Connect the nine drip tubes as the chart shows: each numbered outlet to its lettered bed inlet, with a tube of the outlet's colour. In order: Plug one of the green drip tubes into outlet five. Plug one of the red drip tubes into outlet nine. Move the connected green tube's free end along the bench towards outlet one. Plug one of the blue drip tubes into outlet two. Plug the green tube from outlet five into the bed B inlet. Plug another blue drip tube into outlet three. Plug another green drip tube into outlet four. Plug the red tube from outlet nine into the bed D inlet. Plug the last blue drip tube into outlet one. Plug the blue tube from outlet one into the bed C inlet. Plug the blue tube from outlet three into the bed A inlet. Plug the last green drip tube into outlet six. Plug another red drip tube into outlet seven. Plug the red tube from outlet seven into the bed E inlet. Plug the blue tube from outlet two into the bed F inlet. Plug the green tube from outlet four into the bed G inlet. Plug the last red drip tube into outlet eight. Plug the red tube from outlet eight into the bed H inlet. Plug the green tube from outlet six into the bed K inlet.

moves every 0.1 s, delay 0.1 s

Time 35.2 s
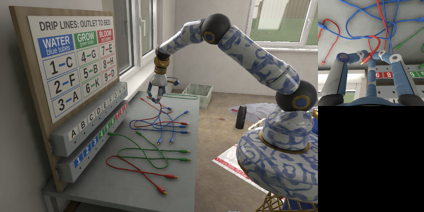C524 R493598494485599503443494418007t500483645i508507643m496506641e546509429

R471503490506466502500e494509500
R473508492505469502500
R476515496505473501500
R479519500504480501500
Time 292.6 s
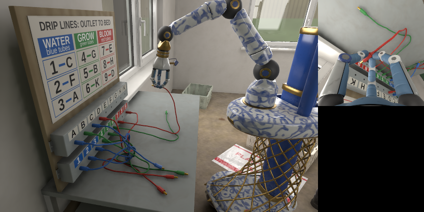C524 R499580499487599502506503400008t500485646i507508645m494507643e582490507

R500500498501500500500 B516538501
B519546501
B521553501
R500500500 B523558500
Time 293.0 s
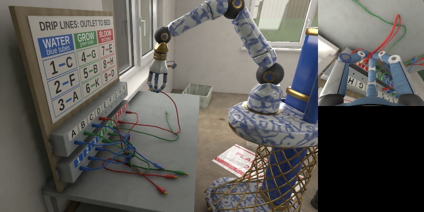C524 R495580478487599503506504400008t500485646i507508645m494507643e578489486

B524560501
B524560501
B523559501
B522555500
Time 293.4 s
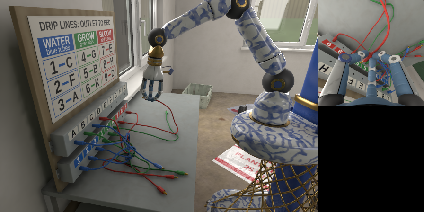C524 R489580450487599503506504400008t500485646i507508645m494507643e572489459

B520548501
B517540501
B512531500
B508520500
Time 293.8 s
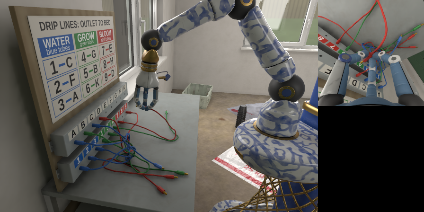C524 R485580431487599503506504400008t500485646i507508645m494507643e568489440

B504509500
hold
hold
hold
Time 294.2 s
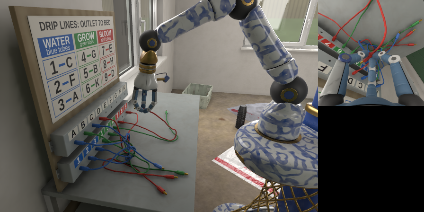C524 R485580429487599503506504400008t500485646i507508645m494507643e568489438

hold
hold
hold
R492500503
R482501506
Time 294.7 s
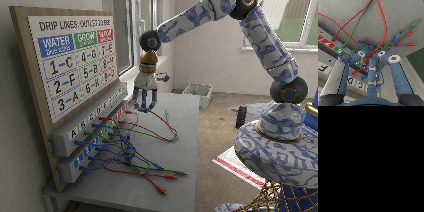C524 R484580429487599503506504400008t500485646i507508645m494507643e567490438

R473502509
R468502511
R465504512t500517491i485487489m511490492
R464507512t500519490i483486487m513489490
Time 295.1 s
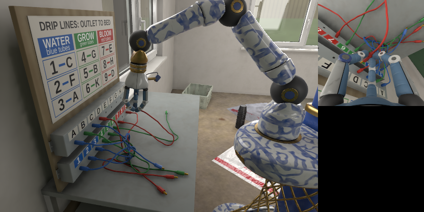C524 R472581433488599503506503400008t500485646i507508645m494507643e556499440

R468512510t500521489i481485485m515487488
R473515507t500522488i479484483m516487487
R480516504
R486514503
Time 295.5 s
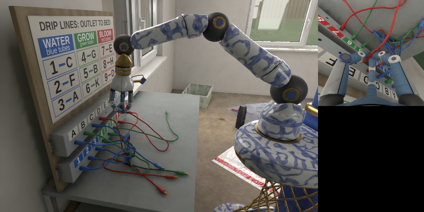C524 R459586437488599503506503400007t500485646i507508645m494507643e546511440

R493507502500499501500t500519489i482485486m514488489
R498502500t500515492i487488490m510491493
R500500500
hold
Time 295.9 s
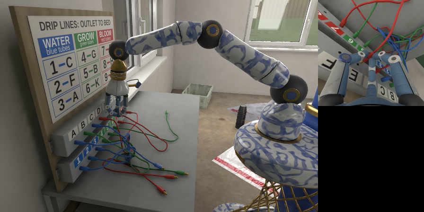C524 R457589437487599502507503400007t500485646i507508645m494507643e544514440

Rt500516491i485487489m510490492
R496499501
R493499503t500517491m511490491
R493501503
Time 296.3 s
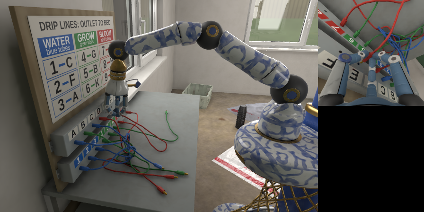C524 R455589438487599502507503400007t500485646i507508645m494507643e543515439

R494500502500500501500
R495499501501500502500
R495497501501500503500
R495497501501500505500
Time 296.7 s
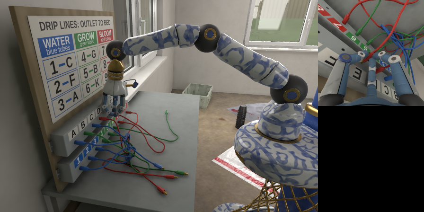C524 R453589439485599503507504400008t500485646i507509645m495507643e542517439

R495497501501500507500t500519490i482485486m514488490
R495497501502500509500t500521488i479484483m516486487
R495498500502500510500t500523486i477482480m518485485
R495498500502500511500
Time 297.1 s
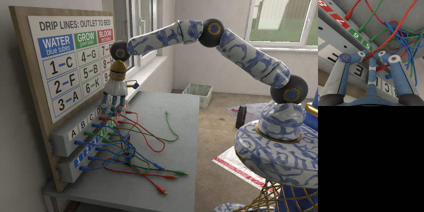C524 R451588439474596506506507400007t500485646i508509645m496507643e547511440

R494499501502500510500
R493499501502500510500t500523487
R492499501502500509500
R491499501501500509500
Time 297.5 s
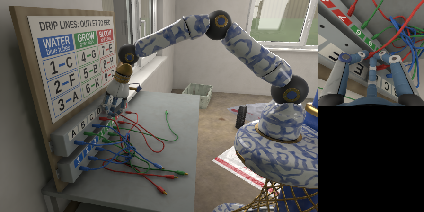C524 R450588439462592509505511401007t500486646i508509645m497508642e551505439

R493501500501500507500
R494500500
R494500500500499502500
hold
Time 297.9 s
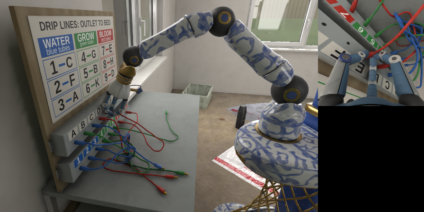C524 R450588439457590509504512401007t500486646i509509645m498508642e552503439

hold
R497500499
R500500499i476482480m516487485
R501500499t500516491i483486487m510490491
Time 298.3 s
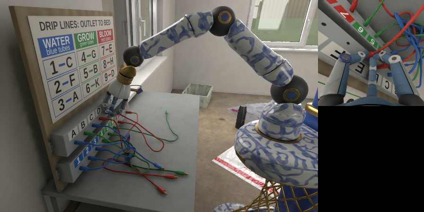C524 R450588439457590509505512401007t500486646i508509645m497508642e553503439

R500500499t500505497i497494496m498498499
Rt500496500i507500501m489503503
Rt500495501i509501502m488504504
Rt500496501i509501502m489502504
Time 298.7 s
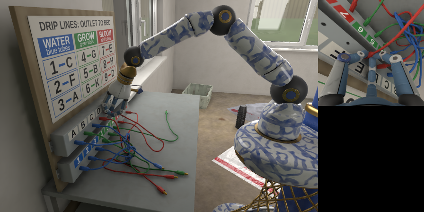C524 R450588439456590509505512401016t500482646i512510646m490509644e553502439

Rt500497501i508500502
R500500500t500499500i502500500
Rt500501500m497500501
Ri498500500m496500501
hold
R501499500t500497500i501501500m493501501
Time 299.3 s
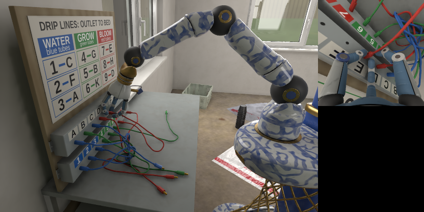C524 R450588439456589509505512401022t500481647i517510647m486510646e553502439

R504493499i502501500m492501501
R509486498500502500500m492501501
R515485496496507501500m494501501
R520485494492514502500m500501500
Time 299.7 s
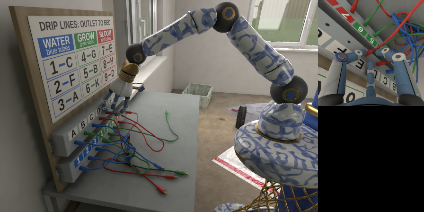C524 R454583438456589509500510401030t500478647i519511647m478511647e557498438

R524486493487522503500m503500500
R527487492484528503500
R529489491482532503500
R528492490481533503500
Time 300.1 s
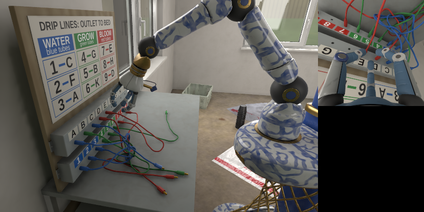C524 R465578434454588507462487408029t500478647i519511647m480511647e568488433

R526496489480533503500
R524499488480533503500
R522502487480533503500
R521505487479533502500
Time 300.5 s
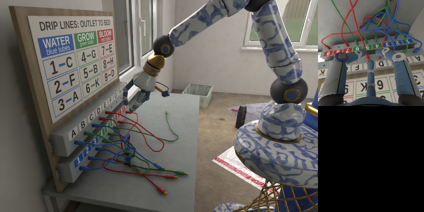C524 R476577429451587504427461444028t500478647i519511647m480511647e577482427

R520508487479533502500
R518509486479533502500
R517509485479532502500
R517511486478532501500
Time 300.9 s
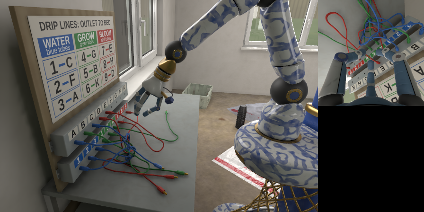C524 R484581422449586501414449499028t500478647i519511647m481511647e582480423

R517512486478532501500
R516514486478532501500
R516515485478532501500
R516516485478532500500
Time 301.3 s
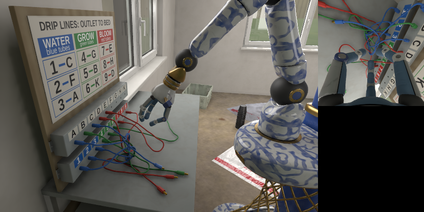C524 R491587416446584497429456555028t500478647i519511647m481511647e584479419

R516519485477532500500
R516522485477531500500
R515523487480528500500
R513524488483524500500
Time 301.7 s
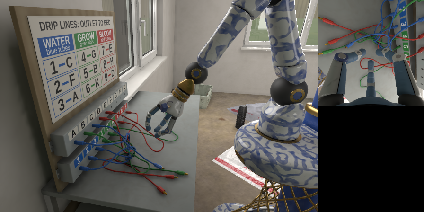C524 R497596410444583495463481591028t500478647i519511647m481511647e582480419

R510523490487517500500
R508522492490511499500
R508526492495505499500
R507529491
